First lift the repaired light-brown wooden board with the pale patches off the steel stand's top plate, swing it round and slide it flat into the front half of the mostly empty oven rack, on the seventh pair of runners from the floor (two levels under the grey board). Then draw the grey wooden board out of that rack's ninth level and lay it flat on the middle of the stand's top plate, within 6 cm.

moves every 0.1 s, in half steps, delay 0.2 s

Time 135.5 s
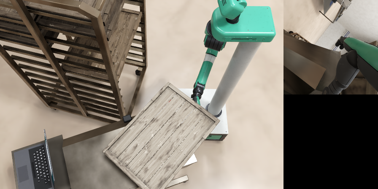C565 R563966422420493441559506419119t521456630i530660630m506660631

hold
hold
R500498500
hold
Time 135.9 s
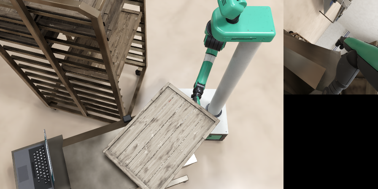C565 R563966422420493441559506419119t521456630i530660630m506660631

hold
hold
hold
hold
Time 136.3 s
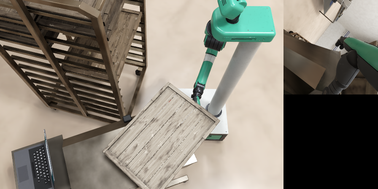C565 R563966422420493441559506419119t521456630i530660630m506660631

done
